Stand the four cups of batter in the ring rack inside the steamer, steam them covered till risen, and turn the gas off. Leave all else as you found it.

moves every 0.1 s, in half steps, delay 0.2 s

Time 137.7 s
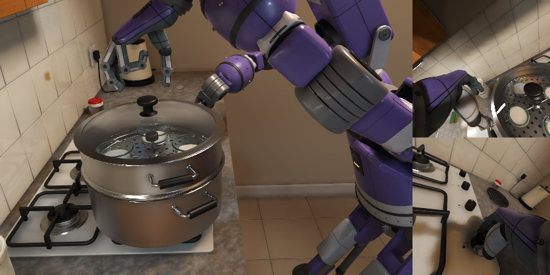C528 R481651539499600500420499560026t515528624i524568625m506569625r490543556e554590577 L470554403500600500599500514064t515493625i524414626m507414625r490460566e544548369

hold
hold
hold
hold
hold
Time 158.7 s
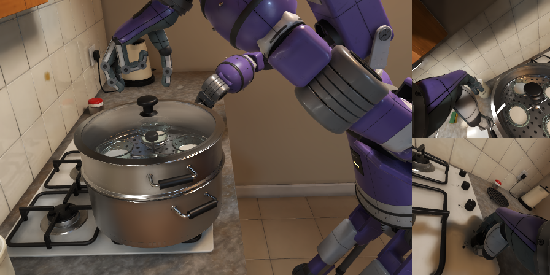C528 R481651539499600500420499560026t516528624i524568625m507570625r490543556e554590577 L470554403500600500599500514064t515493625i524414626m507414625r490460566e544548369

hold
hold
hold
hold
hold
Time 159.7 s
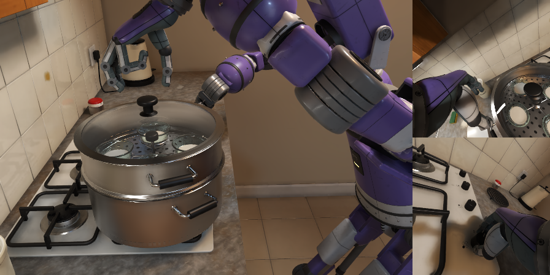C528 R481651539499600500420499560026t516528624i524568625m507570625r490543556e554590577 L470554403500600500599500514064t515493625i524414626m507414625r490460566e544548369

hold
hold
hold
hold
hold
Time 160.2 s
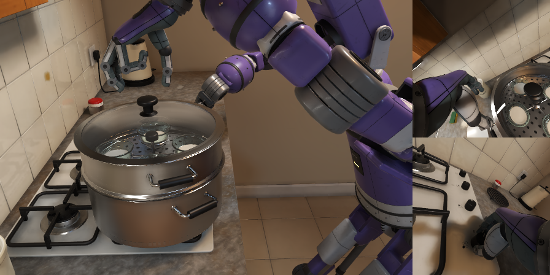C528 R481651539499600500420499560026t516528624i524568625m507570625r490543556e554590577 L470554403500600500599500514064t515493625i524414626m507414625r490460566e544548369

hold
hold
hold
hold
hold
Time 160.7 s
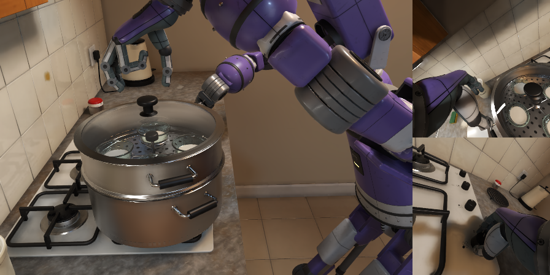C528 R481651539499600500420499560026t516528624i524568625m507570625r490543556e554590577 L470554403500600500599500514064t515493625i524414626m507414625r490460566e544548369

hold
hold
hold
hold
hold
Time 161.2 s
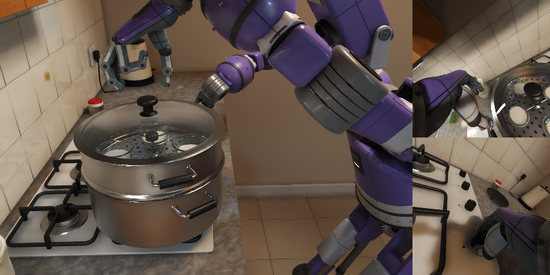C528 R481651539499600500420499560026t516528624i524568625m507570625r490543556e554590577 L470554403500600500599500514064t515493625i524414626m507414625r490460566e544548369

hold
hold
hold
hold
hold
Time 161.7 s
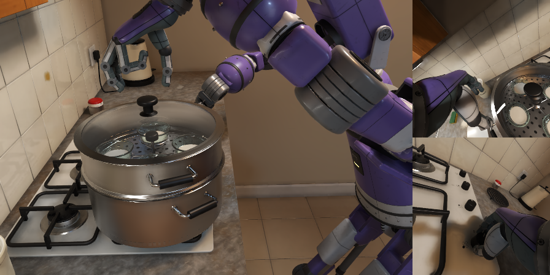C528 R481651539499600500420499560026t516528624i524568625m507570625r490543556e554590577 L470554403500600500599500514064t515493625i524414626m507414625r490460566e544548369

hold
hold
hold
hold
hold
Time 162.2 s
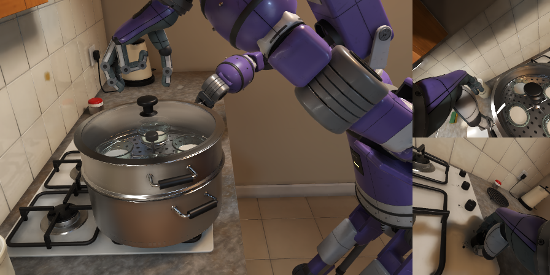C528 R481651539499600500420499560026t516528624i524568625m507570625r490543556e554590577 L470554403500600500599500514064t515493625i524414626m507414625r490460566e544548369

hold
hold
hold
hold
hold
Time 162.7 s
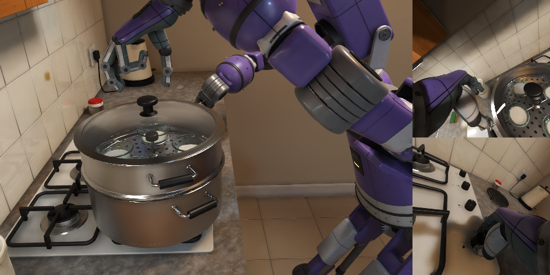C528 R481651539499600500420499560026t516528624i524568625m507570625r490543556e554590577 L470554403500600500599500514064t515493625i524414626m507414625r490460566e544548369

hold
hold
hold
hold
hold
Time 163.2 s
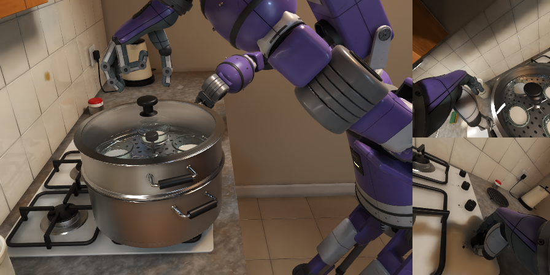C528 R481651539499600500420499560026t516528624i524568625m507570625r490543556e554590577 L470554403500600500599500514064t515493625i524414626m507414625r490460566e544548369

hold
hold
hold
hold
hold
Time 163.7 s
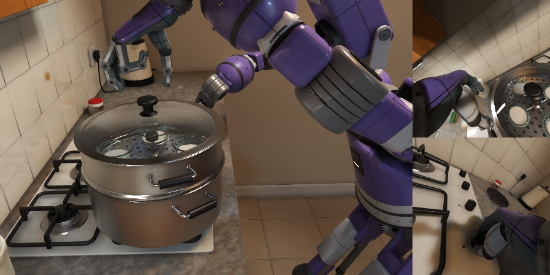C528 R481651539499600500420499560026t516528624i524568625m507570625r490543556e554590577 L470554403500600500599500514064t515493625i524414626m507414625r490460566e544548369

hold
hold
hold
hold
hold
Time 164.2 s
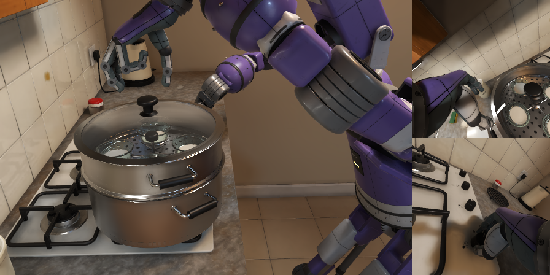C528 R481651539499600500420499560026t516528624i524568625m507570625r490543556e554590577 L470554403500600500599500514064t515493625i524414626m507414625r490460566e544548369

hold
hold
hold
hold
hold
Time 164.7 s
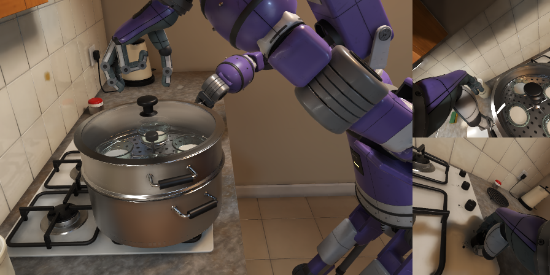C528 R481651539499600500420499560026t516528624i524568625m507570625r490543556e554590577 L470554403500600500599500514064t515493625i524414626m507414625r490460566e544548369

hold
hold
Rt501526491
hold
hold
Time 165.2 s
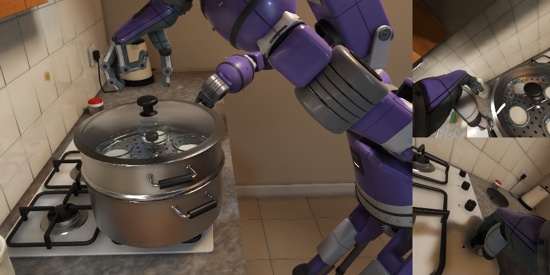C528 R481651539499600500420499560026t516528624i524568625m507570625r490543556e554590577 L470554403500600500599500514064t515493625i524414626m507414625r490460566e544548369

hold
hold
hold
hold
hold
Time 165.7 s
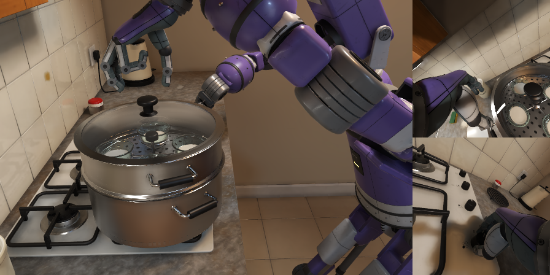C528 R481651539499600500420499560026t515528624i524568625m507569625r490543556e554590577 L470554403500600500599500514064t515493625i524414626m507414625r490460566e544548369

hold
hold
hold
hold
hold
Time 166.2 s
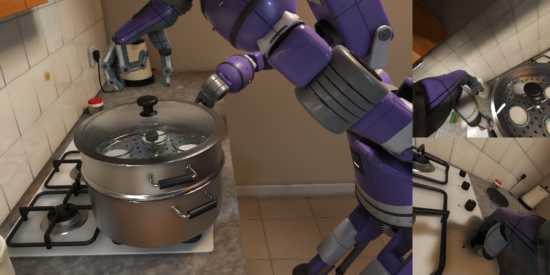C528 R481651539499600500420499560026t515528624i524568625m507569625r490543556e554590577 L470554403500600500599500514064t515493625i524414626m507414625r490460566e544548369

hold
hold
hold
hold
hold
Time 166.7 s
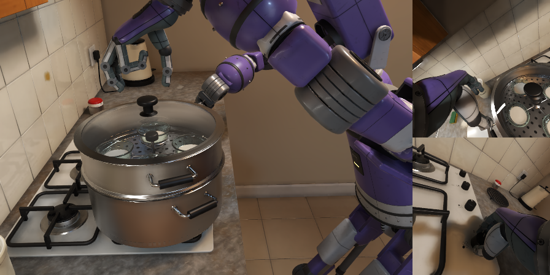C528 R481651539499600500420499560026t515528624i524568625m507569625r490543556e554590577 L470554403500600500599500514064t515493625i524414626m507414625r490460566e544548369

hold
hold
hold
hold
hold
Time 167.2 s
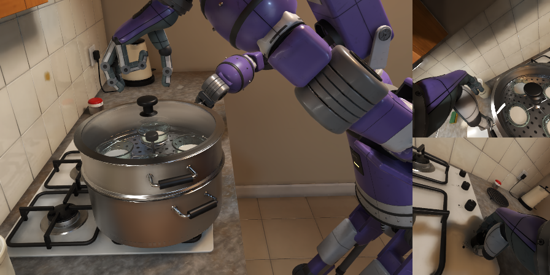C528 R481651539499600500420499560026t515528624i524568625m507569625r490543556e554590577 L470554403500600500599500514064t515493625i524414626m507414625r490460566e544548369

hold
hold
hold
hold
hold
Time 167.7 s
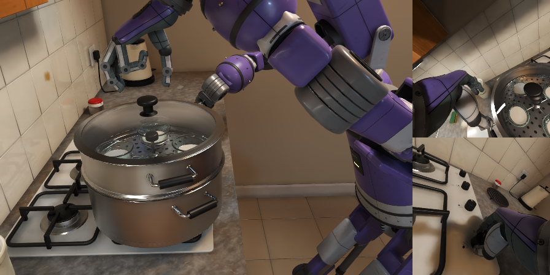C528 R481651539499600500420499560026t515528624i524568625m507569625r490543556e554590577 L470554403500600500599500514064t515493625i524414626m507414625r490460566e544548369

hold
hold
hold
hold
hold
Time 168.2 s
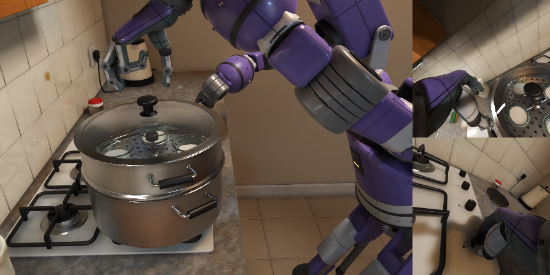C528 R481651539499600500420499560026t515528624i524568625m507569625r490543556e554590577 L470554403500600500599500514064t515493625i524414626m507414625r490460566e544548369

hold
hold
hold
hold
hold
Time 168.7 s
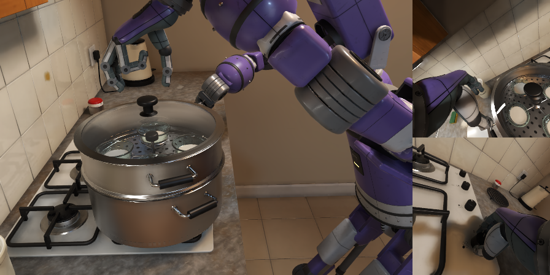C528 R481651539499600500420499560026t516528624i524568625m507569625r490543556e554590577 L470554403500600500599500514064t515493625i524414626m507414625r490460566e544548369

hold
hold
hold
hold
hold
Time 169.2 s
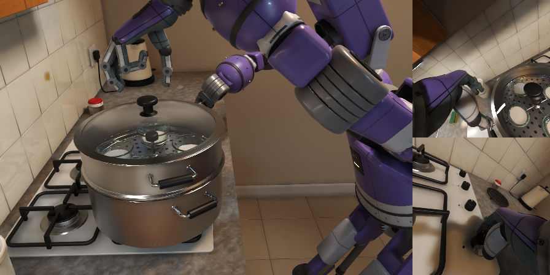C528 R481651539499600500420499560026t516528624i524568625m507569625r490543556e554590577 L470554403500600500599500514064t515493625i524414626m507414625r490460566e544548369

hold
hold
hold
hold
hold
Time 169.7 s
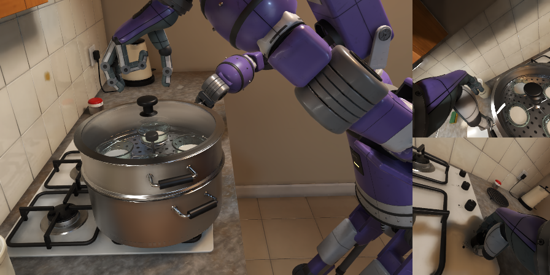C528 R481651539499600500420499560026t516528624i524568625m507569625r490543556e554590577 L470554403500600500599500514064t515493625i524414626m507414625r490460566e544548369

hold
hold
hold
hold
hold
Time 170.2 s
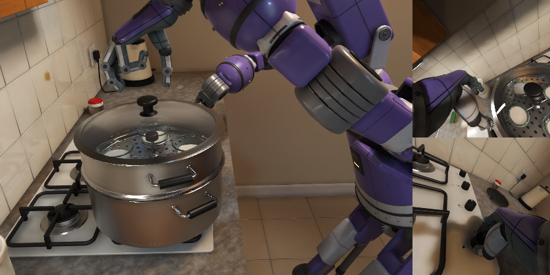C528 R481651539499600500420499560026t516528624i524568625m507569625r490543556e554590577 L470554403500600500599500514064t515493625i524414626m507414625r490460566e544548369

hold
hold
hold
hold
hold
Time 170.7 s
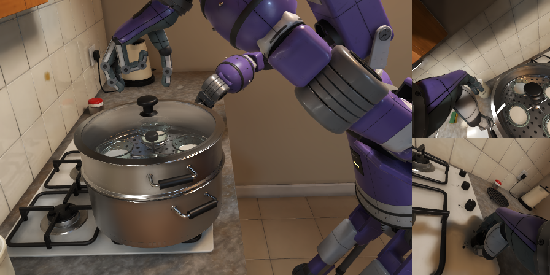C528 R481651539499600500420499560026t516528624i524568625m507569625r490543556e554590577 L470554403500600500599500514064t515493625i524414626m507414625r490460566e544548369

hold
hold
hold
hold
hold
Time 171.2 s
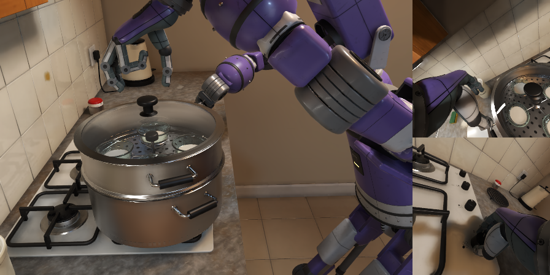C528 R481651539499600500420499560026t516528624i524568625m507569625r490543556e554590577 L470554403500600500599500514064t515493625i524414626m507414625r490460566e544548369

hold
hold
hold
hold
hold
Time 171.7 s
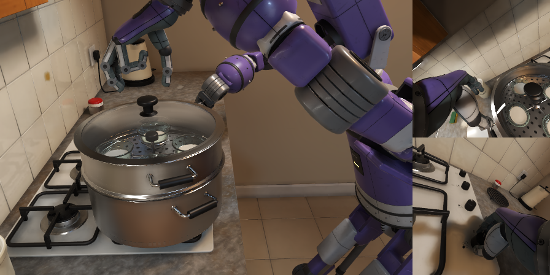C528 R481651539499600500420499560026t516528624i524568625m507569625r490543556e554590577 L470554403500600500599500514064t515493625i524414626m507414625r490460566e544548369

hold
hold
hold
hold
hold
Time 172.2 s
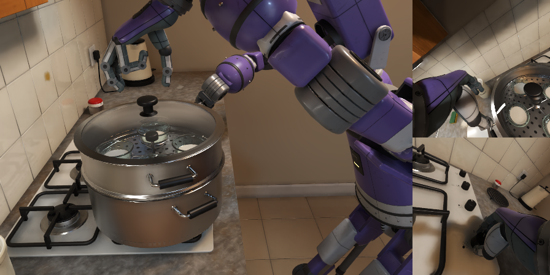C528 R481651539499600500420499560026t516528624i524568625m507569625r490543556e554590577 L470554403500600500599500514064t515493625i524414626m507414625r490460566e544548369

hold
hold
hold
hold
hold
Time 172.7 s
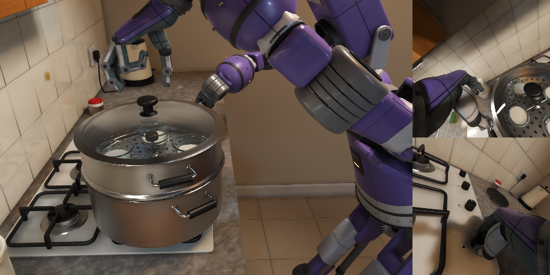C528 R481651539499600500420499560026t516528624i524568625m507569625r490543556e554590577 L470554403500600500599500514064t515493625i524414626m507414625r490460566e544548369

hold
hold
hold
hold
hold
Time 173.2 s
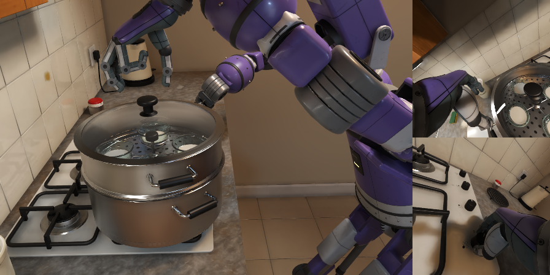C528 R481651539499600500420499560026t516528624i524568625m507569625r490543556e554590577 L470554403500600500599500514064t515493625i524414626m507414625r490460566e544548369

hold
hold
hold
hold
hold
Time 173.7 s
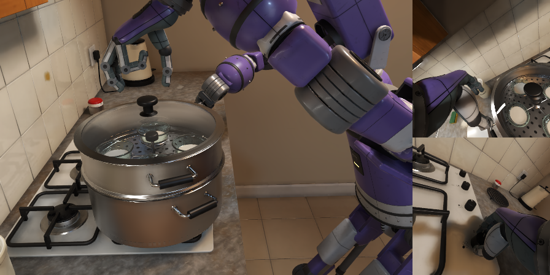C528 R481651539499600500420499560026t516528624i524568625m507569625r490543556e554590577 L470554403500600500599500514064t515493625i524414626m507414625r490460566e544548369

Rt500526491m499487495
hold
hold
hold
hold
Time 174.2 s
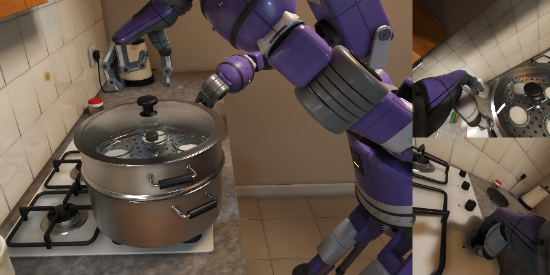C528 R481651539499600500420499560026t515527624i524568625m506569625r490543556e554590577 L470554403500600500599500514064t515493625i524414626m507414625r490460566e544548369

hold
hold
hold
hold
hold
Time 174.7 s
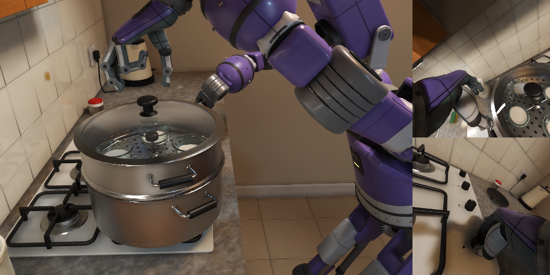C528 R481651539499600500420499560026t515527624i524568625m506569625r490543556e554590577 L470554403500600500599500514064t515493625i524414626m507414625r490460566e544548369

hold
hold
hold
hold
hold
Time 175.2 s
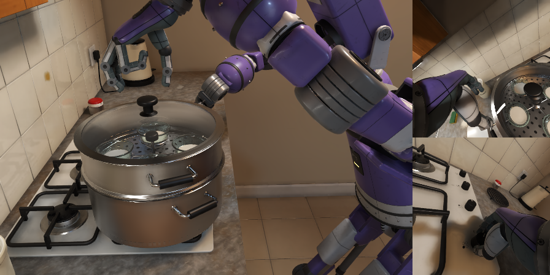C528 R481651539499600500420499560026t515527624i524568625m506569625r490543556e554590577 L470554403500600500599500514064t515493625i524414626m507414625r490460566e544548369

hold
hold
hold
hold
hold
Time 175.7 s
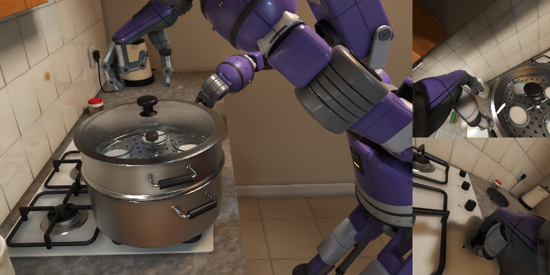C528 R481651539499600500420499560026t515527624i524568625m506569625r490543556e554590577 L470554403500600500599500514064t515493625i524414626m507414625r490460566e544548369

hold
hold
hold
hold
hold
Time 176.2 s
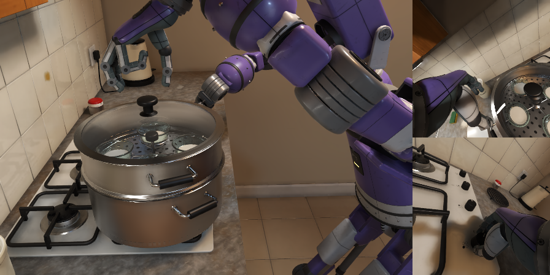C528 R481651539499600500420499560026t515527624i524568625m506569625r490543556e554590577 L470554403500600500599500514064t515493625i524414626m507414625r490460566e544548369

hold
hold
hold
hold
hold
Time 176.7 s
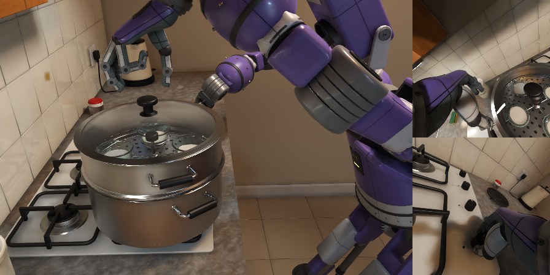C528 R481651539499600500420499560026t515527624i524568625m506569625r490543556e554590577 L470554403500600500599500514064t515493625i524414626m507414625r490460566e544548369

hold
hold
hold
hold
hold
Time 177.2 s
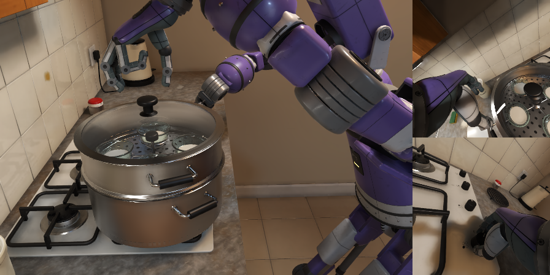C528 R481651539499600500420499560026t515527624i524568625m506569625r490543556e554590577 L470554403500600500599500514064t515493625i524414626m507414625r490460566e544548369

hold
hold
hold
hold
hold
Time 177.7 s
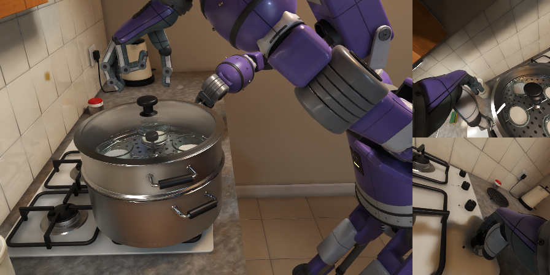C528 R481651539499600500420499560026t515527624i524568625m506569625r490543556e554590577 L470554403500600500599500514064t515493625i524414626m507414625r490460566e544548369

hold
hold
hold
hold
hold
